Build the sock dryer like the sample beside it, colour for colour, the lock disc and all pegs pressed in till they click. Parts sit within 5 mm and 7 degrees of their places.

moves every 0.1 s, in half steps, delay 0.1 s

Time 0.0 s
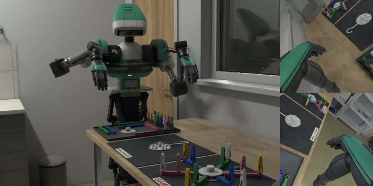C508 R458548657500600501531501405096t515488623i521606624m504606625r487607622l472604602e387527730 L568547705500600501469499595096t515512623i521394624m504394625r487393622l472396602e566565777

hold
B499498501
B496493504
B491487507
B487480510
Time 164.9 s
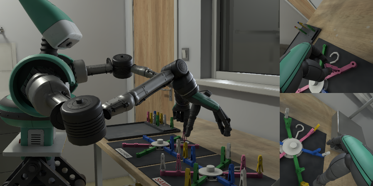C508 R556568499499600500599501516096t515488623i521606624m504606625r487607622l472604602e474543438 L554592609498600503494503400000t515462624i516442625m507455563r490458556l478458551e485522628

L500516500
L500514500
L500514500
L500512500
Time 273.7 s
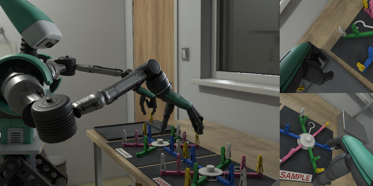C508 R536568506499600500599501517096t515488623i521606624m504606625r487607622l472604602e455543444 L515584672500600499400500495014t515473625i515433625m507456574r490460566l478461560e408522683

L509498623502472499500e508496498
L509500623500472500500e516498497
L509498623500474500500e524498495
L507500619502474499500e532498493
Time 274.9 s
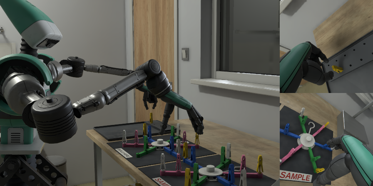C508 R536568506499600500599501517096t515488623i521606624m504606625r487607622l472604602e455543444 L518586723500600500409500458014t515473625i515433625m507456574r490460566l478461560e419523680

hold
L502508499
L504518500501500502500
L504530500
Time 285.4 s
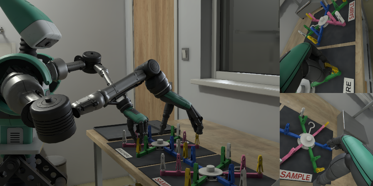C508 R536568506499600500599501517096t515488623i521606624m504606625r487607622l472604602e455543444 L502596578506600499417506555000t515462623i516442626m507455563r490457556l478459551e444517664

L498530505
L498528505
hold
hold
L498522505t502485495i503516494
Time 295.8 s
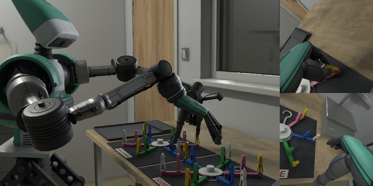C508 R544568480499600500600501503096t515488623i521606624m504606625r487607622l472604602e455543429 L568594608500600500491500400000t515464624i516443626m507456565r490459557l478459552e490524617

L500498504500494500500m500499498r500499499l500499499
hold
hold
Lt502487496i503514495r500499500
Lt501495499i501505499r499500500
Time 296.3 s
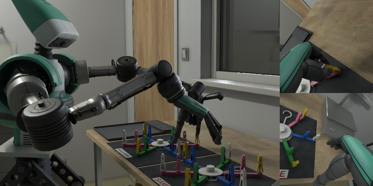C508 R544568480499600500600501503096t515488623i521606624m504606625r487607622l472604602e455543429 L568594609500600500494500400001t515464624i516443626m507455563r490458556l478458551e490524616

Lt500501500i500499500r500501500
Lt500501500i499499500
Lt500502500i499498500
Lt500502500
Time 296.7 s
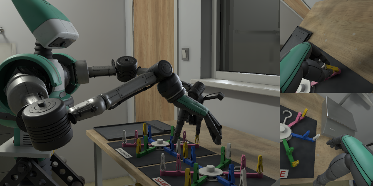C508 R544568480499600500600501503096t515488623i521606624m504606625r487607622l472604602e455543429 L568594609500600500493500400004t515467625i516441626m507455563r490459556l478458551e490524616

Lt500505499i499494499m500500502r500500501l500501501
Lt500507499i499492499m500501505r500501504
Lt500505500m500502507r500501507l501502505
Li500497500m500501503l501501504
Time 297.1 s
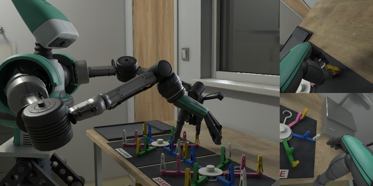C508 R544568480499600500600501503096t515488623i521606624m504606625r487607622l472604602e455543429 L568594609500600500493500400013t515473624i515434625m507456568r491460560l478460553e490524616

Lm500502504
L499498503m500501504r500500502l500500502
Lr500500502
L500498500l500500502
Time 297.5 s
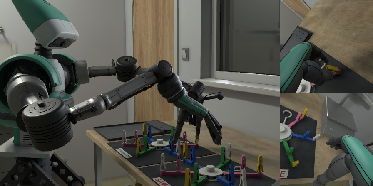C508 R544568480499600500600501503096t515488623i521606624m504606625r487607622l472604602e455543429 L568594609500600500493500400014t514474624i515433625m507458572r491460564l479460557e490524616

L500496500m499499501r499500501l500500502
L500488500m499499501
L498478501500502500500m500499501
L493464503500508500500l501500501
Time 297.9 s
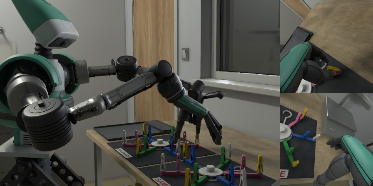C508 R544568480499600500600501503096t515488623i521606624m504606625r487607622l472604602e455543429 L568592609500600500493500400014t514474625i515433625m506457573r490460566l478460559e490523617

L485452510500518500500
L472448520500534500500
L457454530500550500500e450444598
L445464538500562500500e434448610
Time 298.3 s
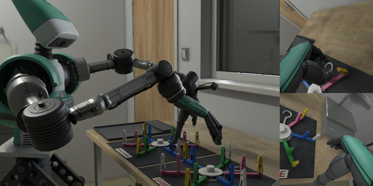C508 R545568479499600500600501503096t515488623i521606624m504606625r487607622l472604602e455543429 L564583612500600501474501403014t514474625i515433625m507457574r490460566l479461559e486516627

L439472539499570503500e418468615
L434476539499574503500e406486613
L436476538498576501500
L436478538498576501500e385534603
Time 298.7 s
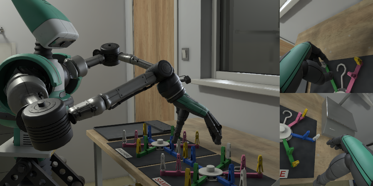C508 R544568480499600500600501503096t515488623i521606624m504606625r487607622l472604602e455543429 L551576621500600500429500430014t514474625i515433625m507457574r490460566l479461559e469508651

L437476540500576500500
L436476542500574500500
L436476542501574502500
L436476542501576502500
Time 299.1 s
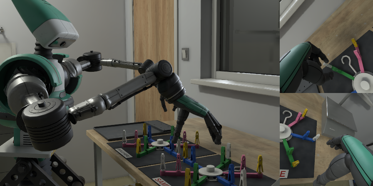C508 R544568480499600500600501503096t515488623i521606624m504606625r487607622l472604602e455544429 L535570630500600500401500486014t514474625i515433625m507457574r490460566l479461559e438519673

L439476543500576500500
L439476543500574500500
L439478543501574502500
L443478539499570503500
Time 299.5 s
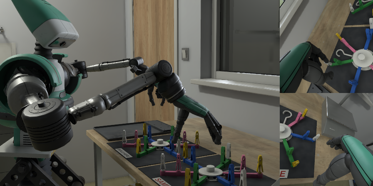C508 R544568480499600500600501503096t515488623i521606624m504606625r487607622l472604602e455544429 L522565639501600501409501541014t514474625i515433625m507457574r490460566l479461559e421530676

L451480533499562503500
L463486525499546503500
L475492517499530503500
L488494508501516502500
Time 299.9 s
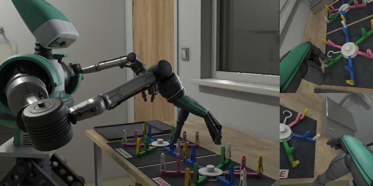C508 R544568480499600500600501503096t515488623i521606624m504606625r487607622l472604602e455544429 L514562645501600500427501568014t514474625i515433625m507457574r490460566l479461559e417532676

hold
hold
hold
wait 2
L498502501
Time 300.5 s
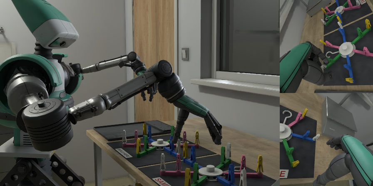C508 R544568480499600500600501503096t515488623i521606624m504606625r487607622l472604602e455544429 L513562645501600500430500572014t514474625i515433625m507457574r490460566l479461559e418531676

hold
hold
hold
hold
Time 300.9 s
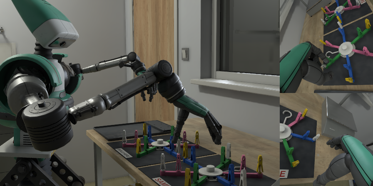C508 R544568480499600500600501503096t515488623i521606624m504606625r487607622l472604602e455544429 L513562645501600500430500572014t514474625i515433625m507457574r490460566l479461559e417532676

hold
hold
hold
hold
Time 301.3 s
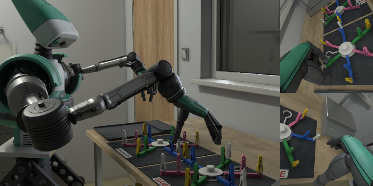C508 R544568480499600500600501503096t515488623i521606624m504606625r487607622l472604602e455544429 L513562645501600500430500572014t514474625i515433625m507457574r490460566l479461559e417532676

hold
hold
hold
hold
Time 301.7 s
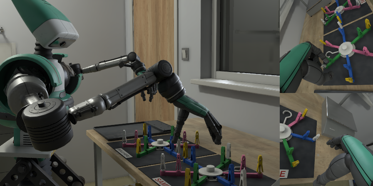C508 R544568480499600500600501503096t515488623i521606624m504606625r487607622l472604602e455544429 L513562645501600500430500572014t514474625i515433625m507457574r490460566l479461559e417532676

done
